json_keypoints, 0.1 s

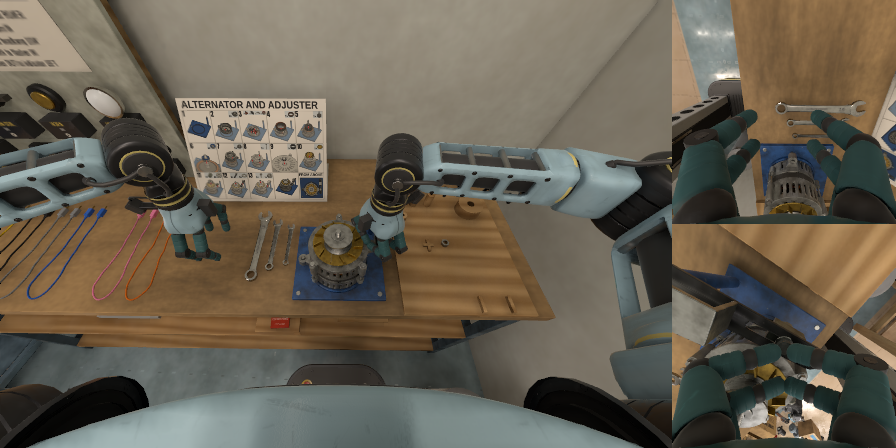R 390 -84 132, -1 3 -100, -85 -52 0, 4, tips 19 -10 108, 19 10 108, -19 7 108, -19 -6 108. L 379 260 163, 1 0 -100, 100 0 1, 55, tips 19 35 132, 19 -36 131, -19 -35 131, -19 35 131. Base. Head 0 54. Camera 126 1 578, 58 0 -81, 0 -100 0
{"right": {"points": [391.1, -87.2, 252.1, 399.8, -77.6, 132.2, 379.3, -90.1, 132.1], "thumb": [18.6, -9.9, 108.4], "index": [18.6, 10.3, 108.2], "middle": [-18.6, 6.6, 107.6], "ring": [-18.6, -6.2, 107.8]}, "left": {"points": [378.4, 259.9, 283.4, 416.4, 259.6, 163.6, 341.6, 259.9, 163.2], "thumb": [18.7, 35.5, 131.5], "index": [18.6, -35.6, 131.3], "middle": [-18.6, -35.2, 131.1], "ring": [-18.6, 34.6, 131.1]}, "base": [0.0, 0.0, 0.000], "head": [0.001, 0.950]}

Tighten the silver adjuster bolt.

{"right": {"points": [391.7, -87.0, 250.7, 398.7, -78.2, 130.8, 381.4, -88.4, 130.7], "thumb": [18.6, -6.9, 106.4], "index": [18.6, 5.3, 106.2], "middle": [-18.6, 2.6, 105.6], "ring": [-18.6, -3.2, 105.8]}, "left": {"points": [378.7, 259.5, 283.4, 416.6, 259.4, 163.6, 342.0, 259.7, 163.2], "thumb": [18.7, 36.1, 131.4], "index": [18.6, -35.5, 131.4], "middle": [-18.6, -35.1, 131.3], "ring": [-18.6, 34.3, 131.2]}, "base": [-0.1, 0.1, 0.000], "head": [0.000, 0.950]}
